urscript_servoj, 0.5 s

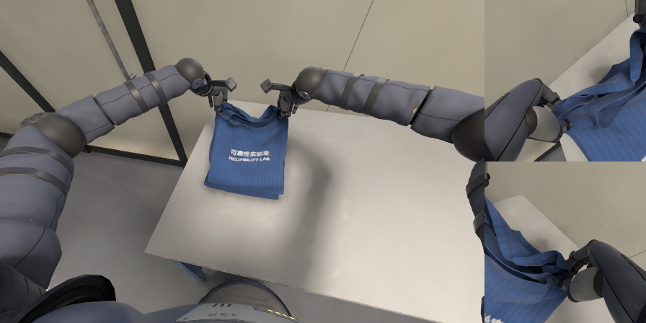R joints 91 23 -100 79 60 -54 61, 681 -49 979, 4 6 -100, 99 15 5, 0, tips 19 44 122, 21 60 125, 4 58 124, -13 54 122, -28 56 109. L joints 75 37 -75 83 56 -60 39, 682 160 977, 4 -5 -100, -98 20 -5, 3, tips 12 -39 123, 16 -58 126, 3 -57 126, -12 -50 122, -28 -51 109. Torso joints 713. Base. Head 8 52. Camera 125 11 1417, 61 8 -79, 14 -99 0
servoj([1.5956, 0.3931, -1.7510, 1.3720, 1.0526, -0.9449, 1.0722]) # right
rq_move(254) # right
set_thumb([0.019, 0.044, 0.122]) # right
set_index([0.021, 0.060, 0.125]) # right
set_middle([0.004, 0.058, 0.124]) # right
set_ring([-0.013, 0.054, 0.122]) # right
set_little([-0.028, 0.056, 0.109]) # right
servoj([1.3166, 0.6400, -1.3171, 1.4412, 0.9835, -1.0437, 0.6728]) # left
rq_move(247) # left
set_thumb([0.012, -0.039, 0.123]) # left
set_index([0.016, -0.058, 0.126]) # left
set_middle([0.003, -0.057, 0.126]) # left
set_ring([-0.012, -0.050, 0.122]) # left
set_little([-0.028, -0.051, 0.109]) # left
set_torso([0.713])
set_base([0.000, 0.000, 0.0000])
set_head([0.1389, 0.9087])

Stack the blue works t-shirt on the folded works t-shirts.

servoj([1.5270, 0.3279, -1.7457, 1.2078, 1.1173, -0.9061, 0.9577]) # right
rq_move(255) # right
set_thumb([0.019, 0.068, 0.109]) # right
set_index([0.020, 0.043, 0.119]) # right
set_middle([0.004, 0.051, 0.121]) # right
set_ring([-0.013, 0.055, 0.122]) # right
servoj([1.2960, 0.5550, -1.3332, 1.2607, 1.0381, -1.0104, 0.5714]) # left
rq_move(255) # left
set_thumb([0.019, -0.071, 0.108]) # left
set_index([0.020, -0.038, 0.118]) # left
set_middle([0.004, -0.046, 0.121]) # left
set_ring([-0.012, -0.049, 0.122]) # left
set_base([0.000, 0.000, 0.0004])
